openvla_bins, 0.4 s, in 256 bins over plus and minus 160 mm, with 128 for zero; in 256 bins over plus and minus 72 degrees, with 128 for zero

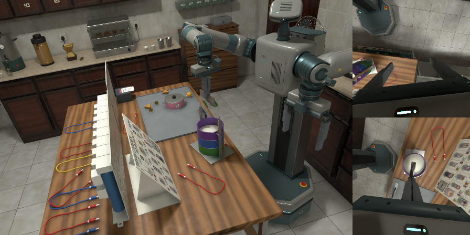R 149 -108 1264, 12 83 54, -87 35 -34, 2. L 454 70 939, 11 84 54, 49 42 -76, 128. Base. Camera 915, -11 -84 -53

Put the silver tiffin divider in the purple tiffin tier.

137 186 154 128 127 127 1 128 128 128 128 128 128 255 128 128 128
